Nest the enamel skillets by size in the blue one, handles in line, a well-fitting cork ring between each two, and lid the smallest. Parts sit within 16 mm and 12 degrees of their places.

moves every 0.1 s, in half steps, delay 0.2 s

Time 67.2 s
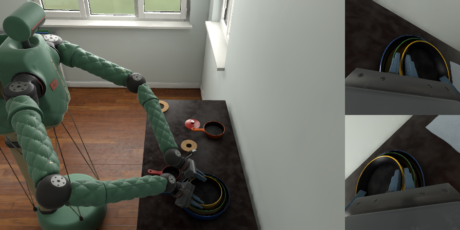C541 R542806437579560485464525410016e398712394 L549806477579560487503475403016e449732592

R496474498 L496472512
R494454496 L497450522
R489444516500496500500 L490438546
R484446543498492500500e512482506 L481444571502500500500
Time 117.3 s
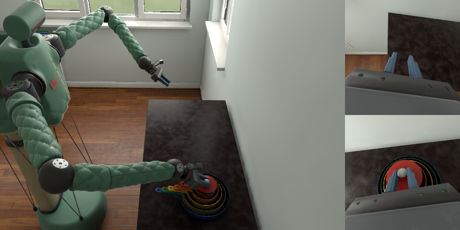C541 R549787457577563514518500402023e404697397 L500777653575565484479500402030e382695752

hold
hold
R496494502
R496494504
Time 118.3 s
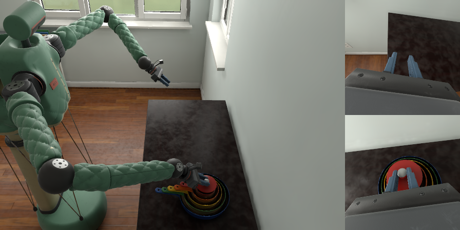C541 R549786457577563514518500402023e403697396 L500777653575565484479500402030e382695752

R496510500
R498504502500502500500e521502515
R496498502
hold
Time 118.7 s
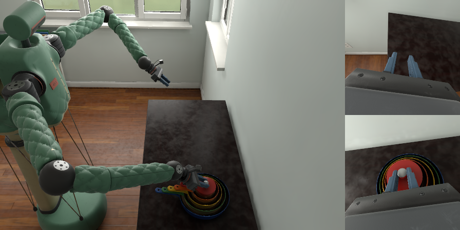C541 R548790457576563515518501402023e404700397 L500777653575565484479500402030e382695752

hold
R498496502500500500518
hold
hold
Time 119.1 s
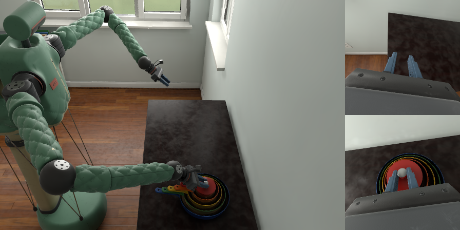C541 R548791457576563514517501402023e404699397 L500777653575565484479500402030e382695752

hold
R496494500
R488476498
R476454497
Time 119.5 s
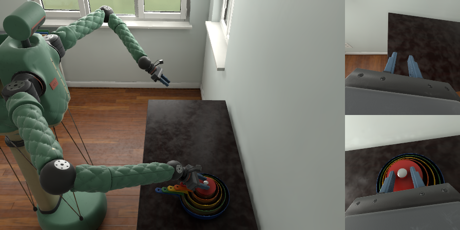C541 R548790457576563514517501402041e404699397 L500777654575565484479500402030e382695752

R462442493e482472489
R450438492e467470481
R436436488
R426436489500500500539e435502464
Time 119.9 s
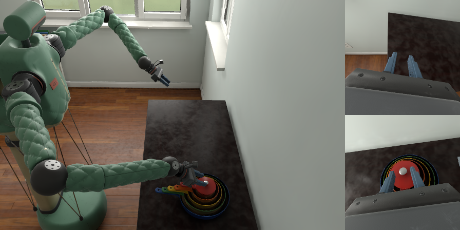C541 R542781456577563514517501402041e399695394 L500777653575565484479500402030e382695752

R423432487
R423438487
R438446490
R456462494
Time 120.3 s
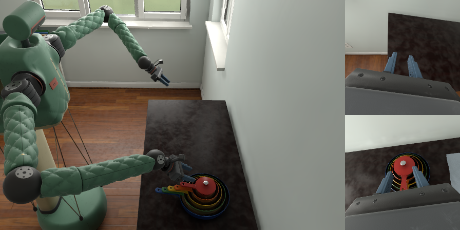C541 R527767453577563514517501401064e382694385 L500777654575564484479500402030e382695752

R478480499
hold
hold
hold
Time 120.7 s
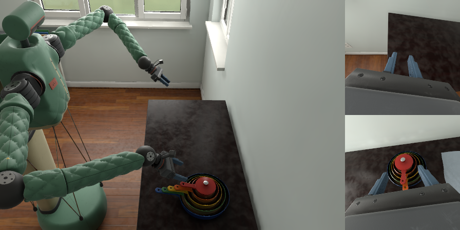C541 R519761452577563514517501402080e371695381 L500777653575564484479500402030e382695752

hold
hold
hold
R496496502
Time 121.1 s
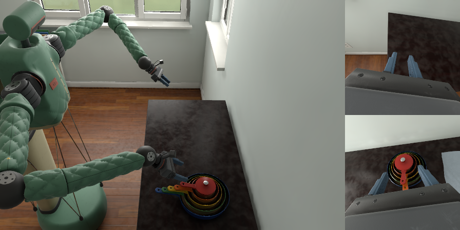C541 R519761452577563514517501402080e371695381 L500777653575565484479500402030e382695752

hold
hold
hold
hold
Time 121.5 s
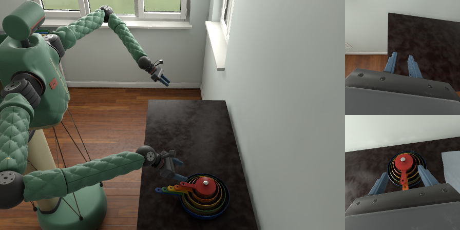C541 R519761452577563514517501402080e371695381 L500777653575565484479500402030e382695752

hold
hold
hold
hold
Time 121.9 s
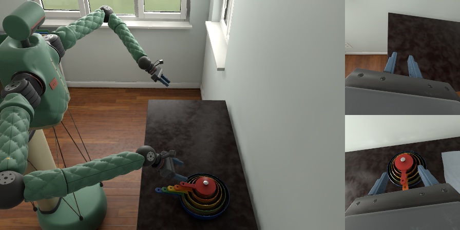C541 R519761452577563514517501402080e371695381 L500777653575565484479500402030e382695752

done
